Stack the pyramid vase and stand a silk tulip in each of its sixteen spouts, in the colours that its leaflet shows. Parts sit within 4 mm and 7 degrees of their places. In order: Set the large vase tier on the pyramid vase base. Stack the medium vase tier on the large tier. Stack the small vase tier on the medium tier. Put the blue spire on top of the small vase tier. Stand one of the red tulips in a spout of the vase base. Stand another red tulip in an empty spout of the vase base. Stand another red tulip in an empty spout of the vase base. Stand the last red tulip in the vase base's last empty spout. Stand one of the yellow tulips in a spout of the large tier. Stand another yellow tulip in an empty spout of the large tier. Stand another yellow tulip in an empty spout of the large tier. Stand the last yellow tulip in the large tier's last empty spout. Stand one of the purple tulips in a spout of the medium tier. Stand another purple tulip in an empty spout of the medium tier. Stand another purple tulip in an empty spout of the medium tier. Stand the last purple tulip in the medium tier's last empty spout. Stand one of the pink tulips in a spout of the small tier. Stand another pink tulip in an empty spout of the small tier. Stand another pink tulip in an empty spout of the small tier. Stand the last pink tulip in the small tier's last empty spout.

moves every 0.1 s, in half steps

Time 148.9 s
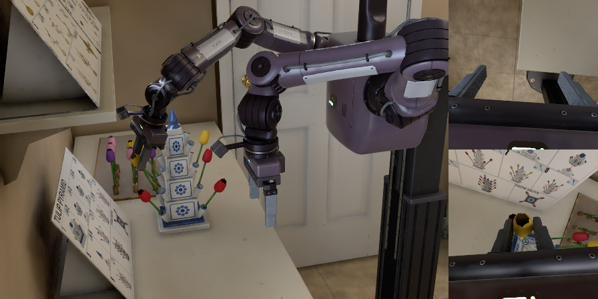C523 R435649577461591509449470581029e511570626 L513641495500600500479500598110e586556482

R506520512
R510524516
R513526518
R513526518
R512526516
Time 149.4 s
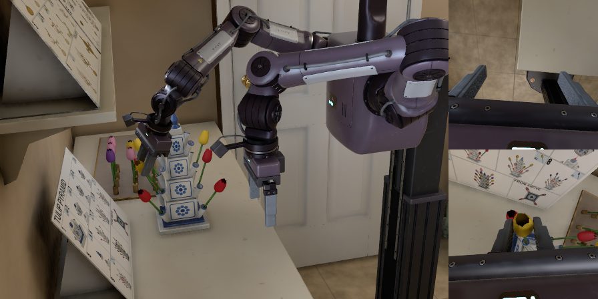C523 R437656580459591508449470581029e509571632 L513641495500600500479500598110e586556482

R510524516
R508518514
R506510510
R504504506
hold
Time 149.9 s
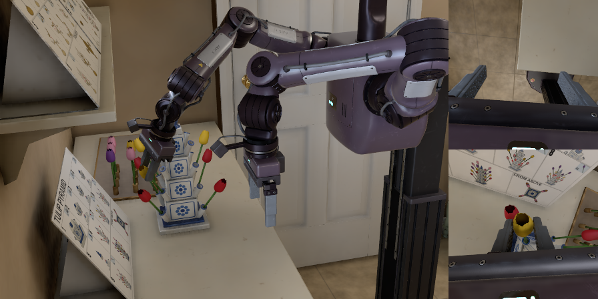C523 R438660582459591508449470581029e508572635 L513641495500600500479500598110e586556482

hold
R502502506500500500518
hold
hold
hold
hold
